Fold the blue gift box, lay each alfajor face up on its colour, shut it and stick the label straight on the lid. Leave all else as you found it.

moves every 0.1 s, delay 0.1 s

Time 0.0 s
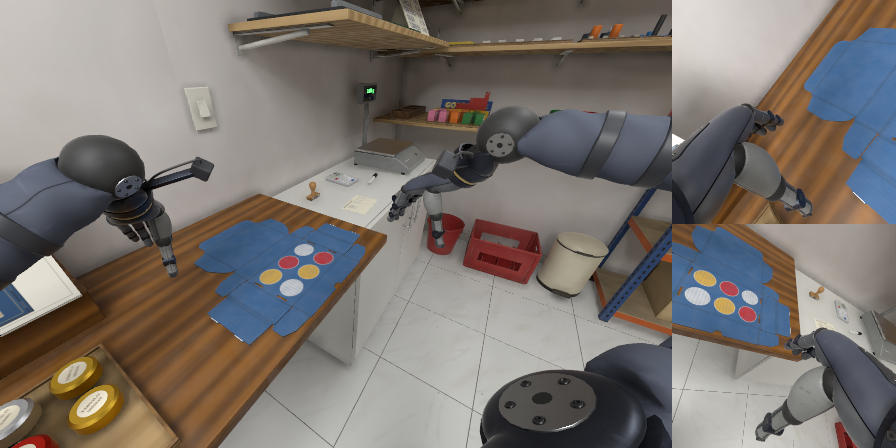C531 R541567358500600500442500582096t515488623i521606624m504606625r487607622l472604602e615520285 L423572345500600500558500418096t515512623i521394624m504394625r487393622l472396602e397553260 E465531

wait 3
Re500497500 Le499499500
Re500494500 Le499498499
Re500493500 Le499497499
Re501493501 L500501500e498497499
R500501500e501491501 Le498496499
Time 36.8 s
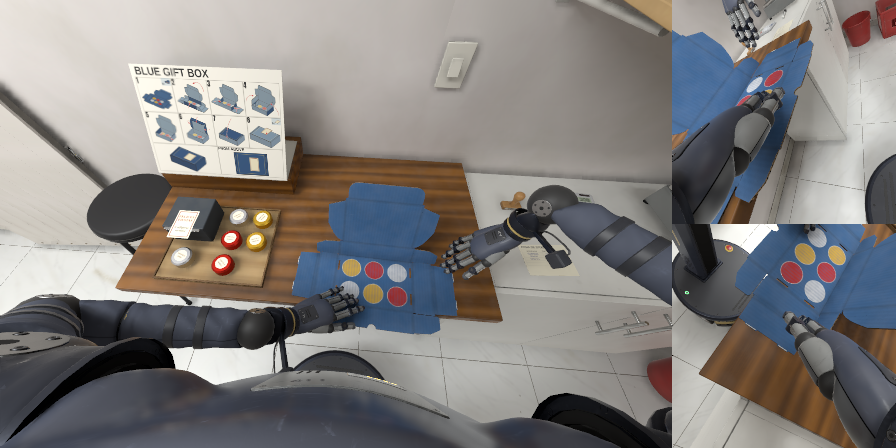C557 R593647310545588483412547508029t555604575i527644597m505652604r482645598l460622585e632578255 L498672280519598505413520454024t555396575i527357597m500358612r484363605l460377585e391608265 E507557

R432496490495500484500 L532513458507496494500m503492493r499495494
R429498495496499484500i499500500e455529556 L533516465506497492500m501495495
R431498495496499485500e447526556 L526513474504498493500
R438498495497499486500i500500501e447515551 L517508483502499496500
R454500497498499490500e458503540 L508504492501499498500
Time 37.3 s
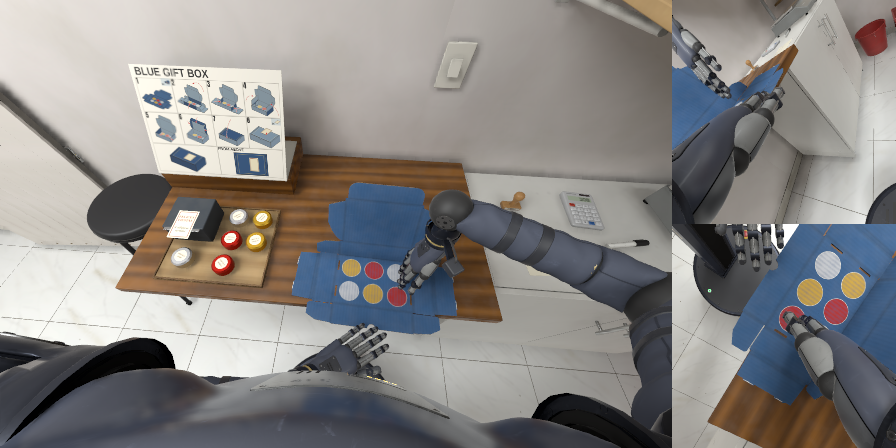C557 R561644305567571478428569504029t555604575i526644597m505652604r482645598l460622585e614590277 L512677262528595516418532452029t555396574i527357597m504347602r482356597l460377585e400618245 E507557

R471500499499499494500e473496526
R488501499i500501498e488497512
R498500499
hold
Ri500501498
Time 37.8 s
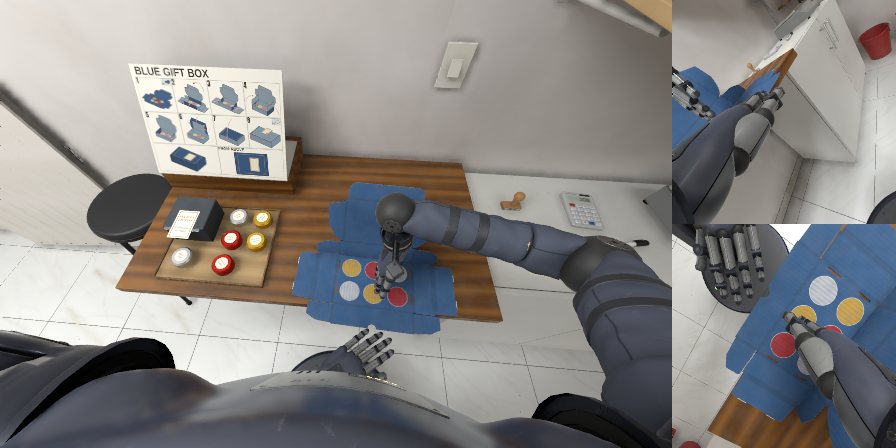C557 R548644304575563478436577502029t555604575i526643598m505652604r482645598l460622585e601590289 L514678260530594517419534452029t555396574i527357597m504346602r482356597l460377585e403619242 E507557

R499502499500501500500i500501498
R500508497500503500500e501497501
R501514495500504500500e503495501 L499503500500501500500
R502518494500503500500e502500498 L498510499500502500500
R502519495500502500500 L498518500500502500500e502501503
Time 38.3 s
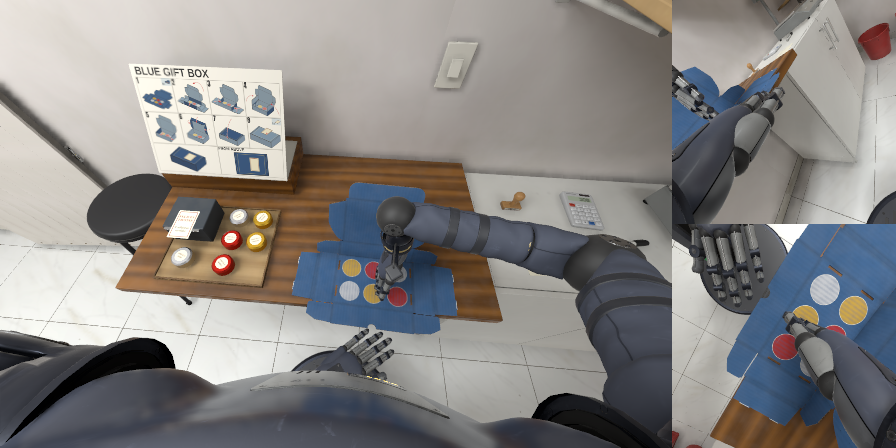C557 R548647302574563475436577504028t555604575i526641600m505652604r482645598l460622585e602589290 L514679260530594517419534452029t555396574i527357597m504346602r482356597l460377585e403619242 E507557

R501516497 L497526502500503500500
R500512499500501500500m499501498 L497526508500504500500
Rm498503495 L500517518
Rm497505493 L502504525
Rm497507491 L502489520
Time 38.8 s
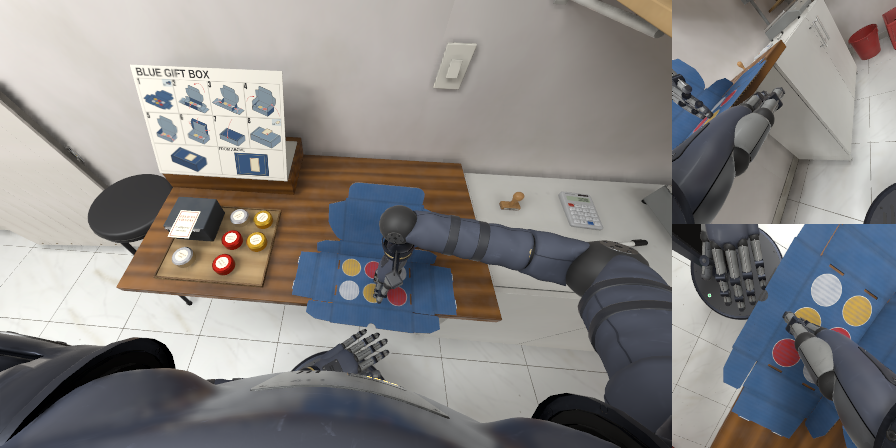C557 R547652302570567475433574507025t555604575i526641600m506648609r482645598l460622585e603591289 L513690265531594516417535457029t555396575i527357597m504346602r482356597l460377585e405621246 E507557

Rm496507490 L501478512
Rm495508489 L501472508
Rm495508488 L501471510500500501500
Rm496508487 L501474513500500502500e496494524
Rm495508487 L502478516499500503500e499495527
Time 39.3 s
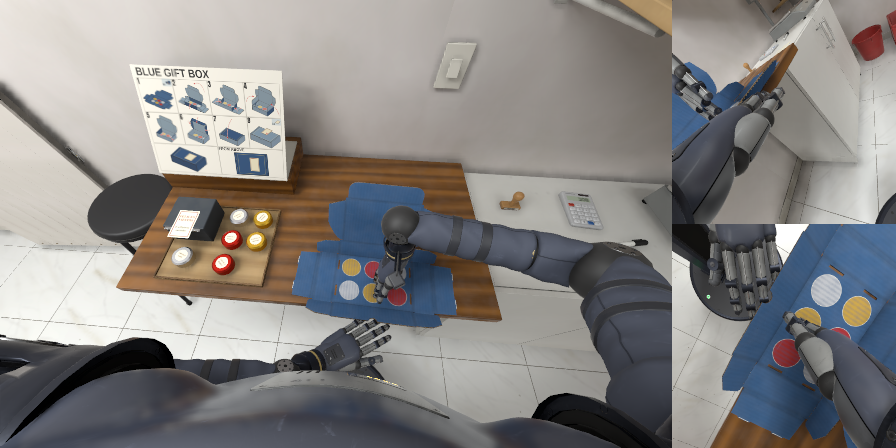C557 R547652302569567475432573508026t555604575i526641600m506648608r482645598l460622585e604590288 L514680271530594515416533456029t555396575i527357597m504346602r482356597l461380589e402619254 E507557

Rm495509488 L502482516499500503500l498494493
L501488513499500503500l497493492
Rm497511486 L501494508500500502500l496493492
Rm498508492 Ll495493491
L500498504r500499500l495494493
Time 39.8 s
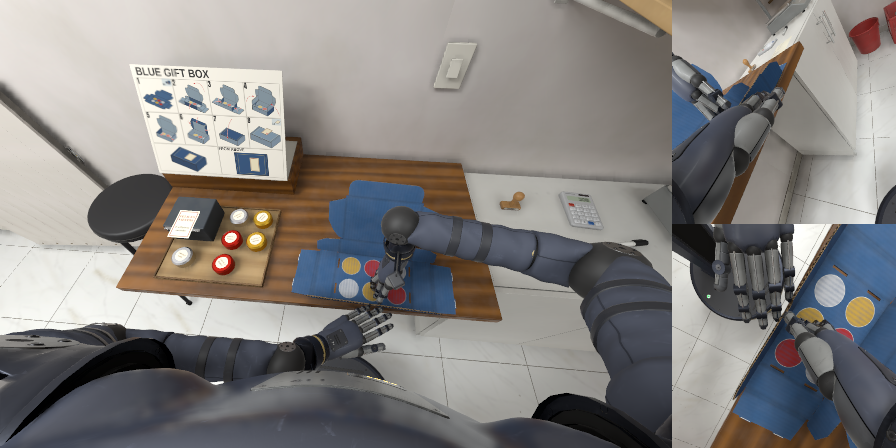C557 R548652302570567475432573507027t555604575i526641600m503650601r482645598l460622585e603590288 L514674275524596513414527456029t555396575i527357597m504346602r483356597l463381589e402617264 E507557

Rm499508493 Ll495494492
Rm499511488 L500499504l495495492
R501508500m499508492 Ll495496493
R501508500m499508493 L500500504l495497495
R499508502m499508493 L499500507l495496494
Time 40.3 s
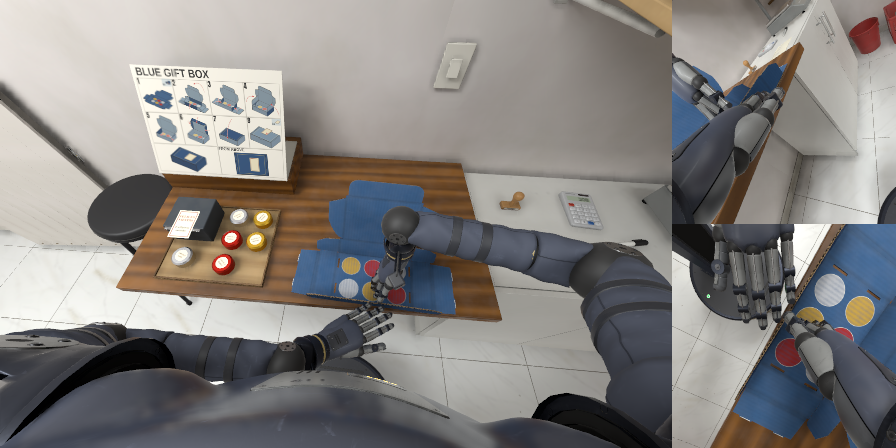C557 R548652302570567475432573508027t555604575i526641600m503651602r482645598l460622585e603590288 L514673275524596513414528456029t555396575i527357597m504346602r482355597l461376584e402617265 E507557

R499509503497500495500 L498499511499500501500
R502511502499498498500m499507492 L498499513
R507515500502496502500m498509489 L498499513499500501500
R513520499506493507500m497510488
R517524497509491511500m496510488 L499500505l495499496
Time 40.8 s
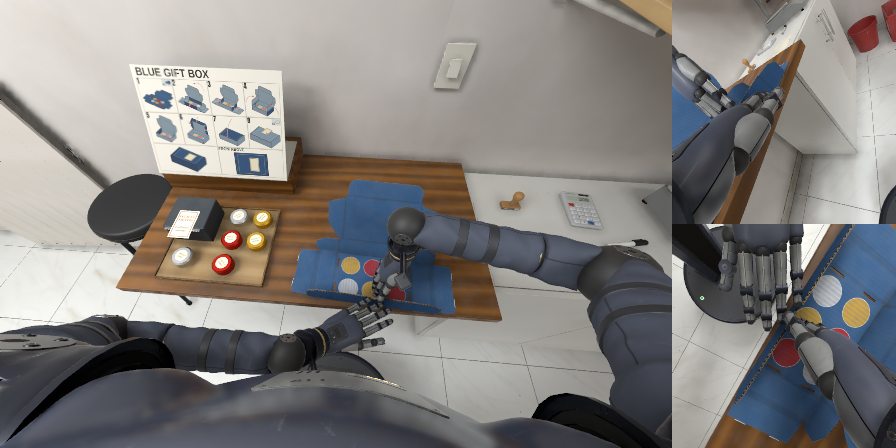C557 R548654303566573479427568508027t555604575i526641600m506650605r482645598l460622585e607590285 L513673278523597512413526457029t555396575i527357597m504346602r482355597l460374582e402616268 E507557

R517528497509492515500m496509489 Ll496499496
R515527498508494516500m499504493 Ll498500497
R512523498507495514500m501501498 Ll499500498
R509518498505497509500m502499503 Lm500499498r498500499l500500498
R506513499502498503500i501501498m503497505 L499501498l500500497
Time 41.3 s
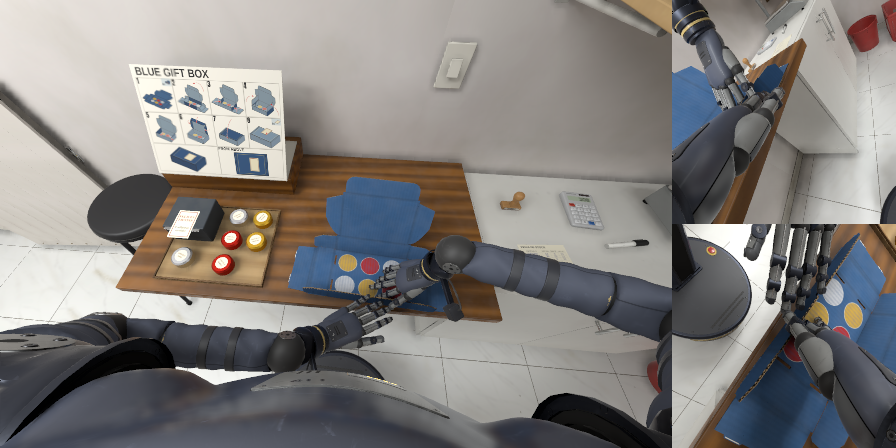C557 R555665303537593503407536509033t556604574i525643598m500661591r482645597l460622585e625586263 L513672279523597512413526457029t555396575i527357597m504348603r484355598l457375582e402616268 E507557

Ri503501498m503497505 L499501494r497500499l500499497
Rm504498504 L496500489499500501500r499500500l501500499
Ri504500498m504496506 L492499486l503502504
Rt497501501i504500498m504494509 L483498488498502503500r501500500l503503506
Rt496501501i504500497m504493509 L474497494498504504500m500500501l501502504
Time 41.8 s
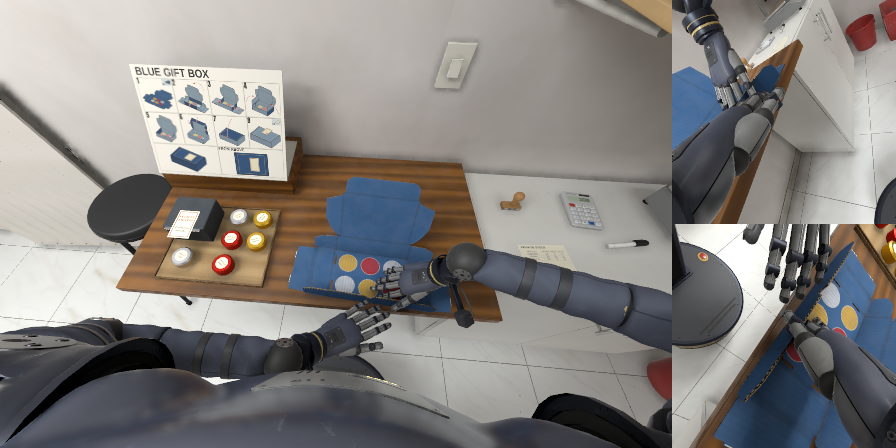C557 R555666303532595504406532509033t558603574i525643598m502660593r482645597l460622585e626586262 L511672274522597511413524457029t555396575i527357597m504347601r482355597l459375582e399614265 E507557

Rt496501501m505492510 L463495502498506505500l500501502e472472515
Rt495501501i504500497m505491511 L456494507497508506500
Rt496501501i502502495m505490512 L454494510497508507500l500499499
Rt496501501i500501499 L454494511497508507500
Rt496501501i498502500m506489513 L454493511497508508500
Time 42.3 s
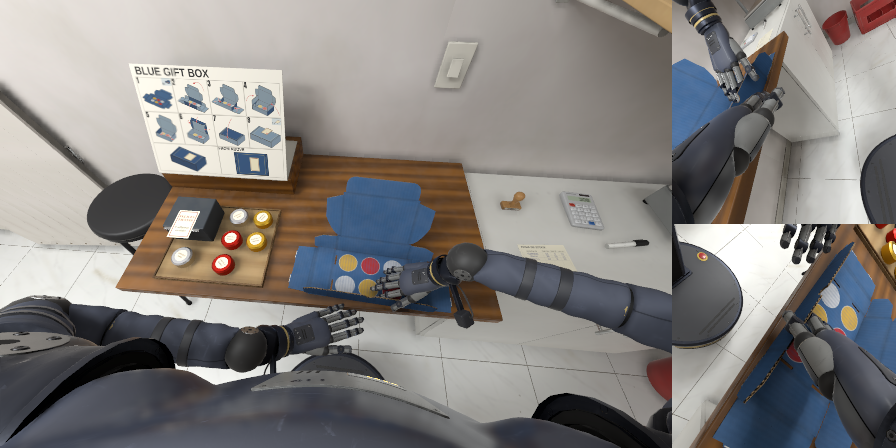C557 R555666303532595505406532509033t557604574i529644592m503659594r482645597l460622585e626586262 L489669275512599505406513468029t555396575i527357597m504347602r482355597l460376584e383595273 E507557

Rt495501501i498499504m506488515 L455492513497507510500
Ri498499503m506487516 L460492515496506513500
Ri499498503m507486516 L466492515495505515500
Rm507486516 L475494512496503513500
Rm507485517 L484496508497502509500e500486510
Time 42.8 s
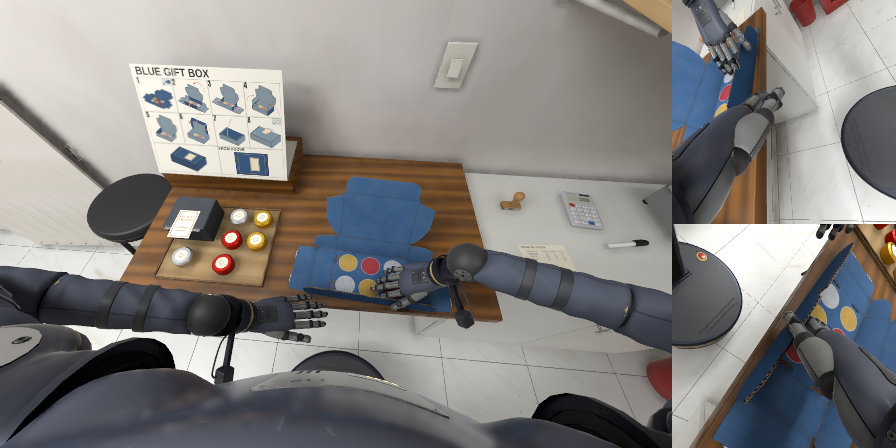C557 R555666303532595505405531509033t555604575i527644596m503659595r482645597l460622585e626586262 L466665282491600499403491479029t555396575i527357597m504347602r482355597l460376584e376576279 E507557

Rm507484517 L492498504499501505500
Rt496501500m507483518 L498500502500500502500
Rm507482518
Rt495502500m507481518 L501500501
Rm507481519 L501500502
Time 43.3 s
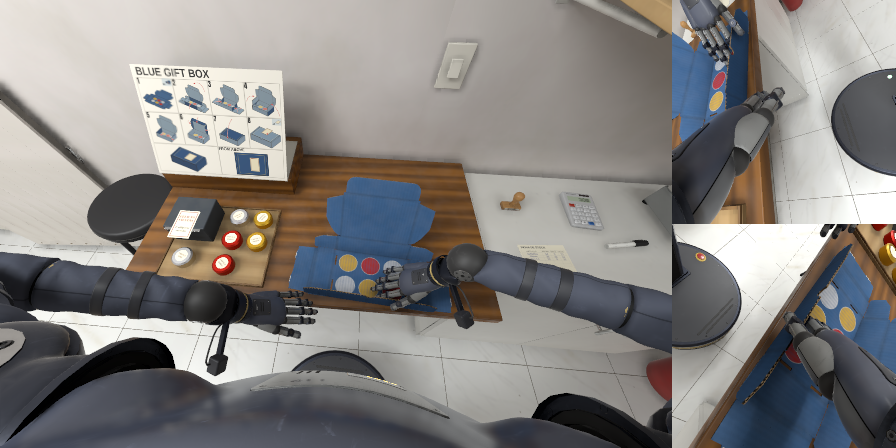C557 R555666303531595505405531509032t555604575i527644597m504658597r482645597l460622585e626586261 L462664283485599497403485480029t555396575i527357597m504347602r482355597l460376584e376575280 E507557

Rm507482518 L500499508500501501500
Rt497501500m507479520 L499498515499502503500
Rt497501500m507480519 L497496523499503504500
L496495530499504505500
Rm507480519 L497495535499508506500
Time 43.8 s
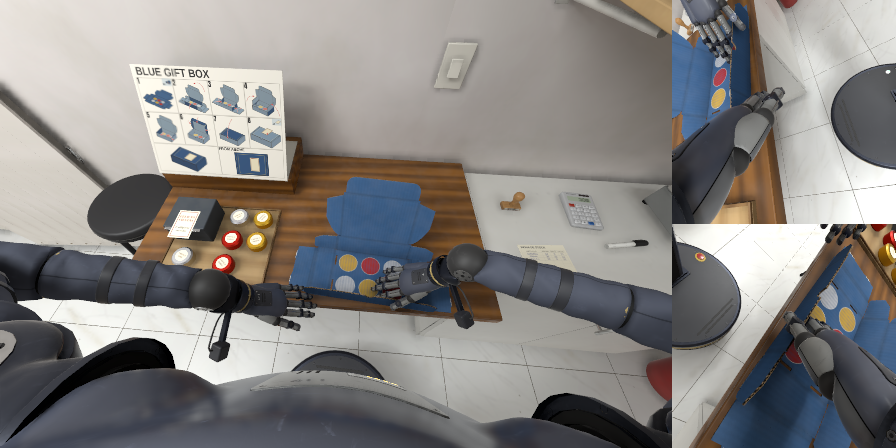C557 R555666303531595506405531509031t555604575i527644597m504657597r482645597l460622585e626586261 L461663291480598497403480483029t555396575i527357597m504347602r482355597l460376584e378572286 E507557

Rm507479519 L502494537499512507500
Rm507479520 L509492541500517509500
Rm507479520 L516491542500522510500r498500500e534488545
Rt497501500m507478520 L523492538500524508500
Rm507477521 L529495533501524506500
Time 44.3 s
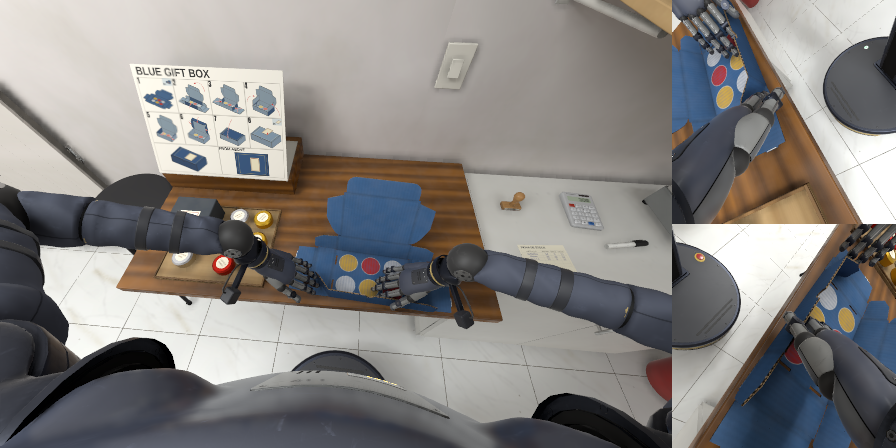C557 R555666303531595506405530509031t555604575i527644597m504656599r482645597l460622585e626586261 L464659312466594505407466513029t555396575i527357597m504347602r483356598l460376584e393566306 E507557

Rt498501499m506476521 L532497525501525503500r499499500
Rm506475521 L532499518500524501500m500501500
Rm506476521 L529500509500521500500
Rt496501500m506476521 L524500503500518500500m499498498r501500499
L518500500500512500500m499497496r500498498
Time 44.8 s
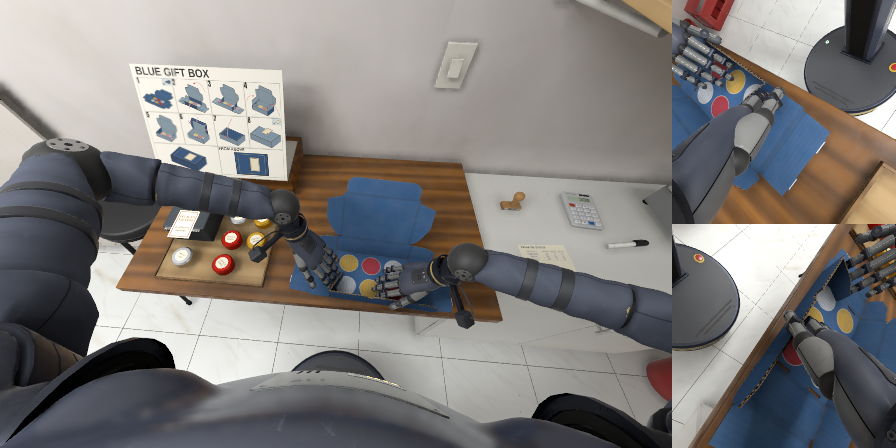C557 R555666303530595506405530509030t556604574i527644597m505654601r482645597l460622585e626586261 L479658322467593519421462548028t555396575i527357597m505349605r482355598l460376584e409567317 E507557

Rt496501501m505476520 L512501499500507500500m500498498r500500499
Rm505477519 L506501499500504500500r500501501
Li500497497m500500501
Rt496501501 L501500500i501496496m500501501
Rm505477518 Li501496496
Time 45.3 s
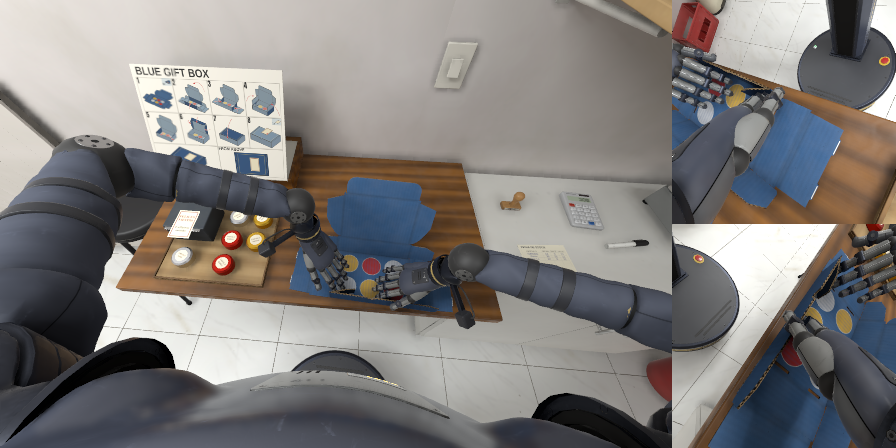C557 R555666303530595506405529509030t556604574i527644597m505653603r482645597l460622585e626586261 L484658322470592524428462558029t555396575i526359599m504346601r482355597l460376584e414567319 E507557

Lm500499498
Li501500499m500497497
Rm505478517 L500499501500499500500i502500500
Rm505479517 L495495503500496500500i502499498e492494498
Rt495502500 L488489506500493500500i502497496m500499498e486489496
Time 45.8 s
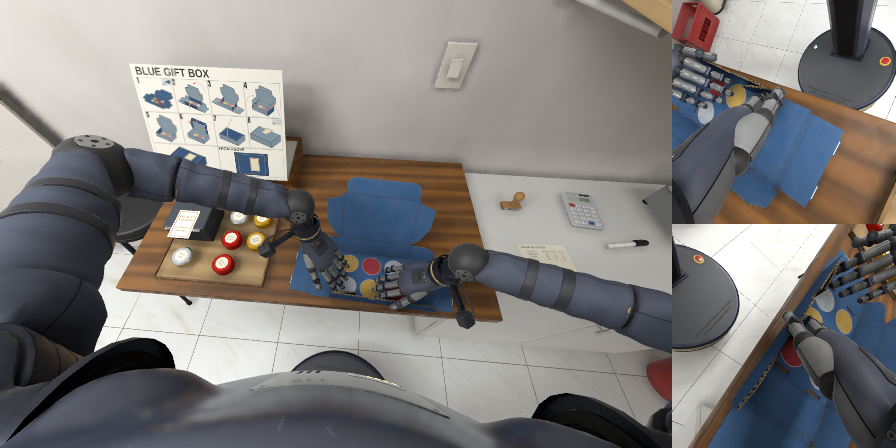C557 R554666303530595506405529509030t557603574i527644597m505652603r482645597l460622585e626586261 L483657322470592523427462557029t555396575i526357598m504346602r482355598l460376584e413566319 E507557

L481480514500492500500i502497495m500500499e479484493
Rt494502500 L475473523499492500500i501499498m500501500e475481490
Rm504479518 L468476528499493500500i499501502
L462485529500493500500i499502503
Rt495501501 L460496529500491500500
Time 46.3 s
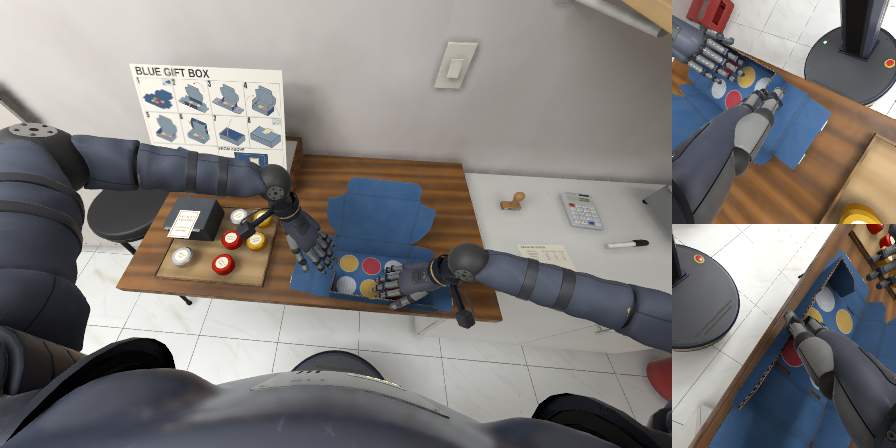C557 R555666303530595506405529509029t555604574i527644597m505653602r482645597l460622585e626586261 L470646332468593519420463546030t555396575i527355595m504347602r482355598l460376584e399559313 E507557

Rt495501501 L462506530500489501500
Rt495501501m505479518 L473514536500490501500
L487518542500492501500e512507508
L504521540500495501500
Rm505480517 L515521535500497500500
